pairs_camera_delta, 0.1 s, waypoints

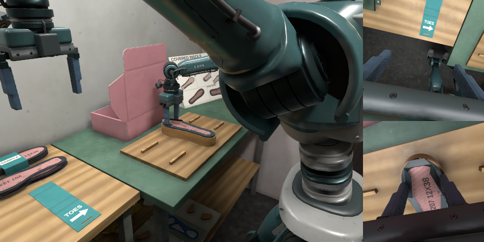R -42 -9 1030, 0 92 40, 56 -33 76, 56. L -259 -52 469, -1 91 40, 56 -33 76, 110. Base. Camera 483, 1 -91 -40

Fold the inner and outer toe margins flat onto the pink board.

R: position x=+0 y=+0 z=+0 rotation rx=+0.1 ry=+0.1 rz=+0.3 grip=-8 | L: position x=+0 y=+0 z=+0 | base forward=+0 left=+0 turn_left=+0.0
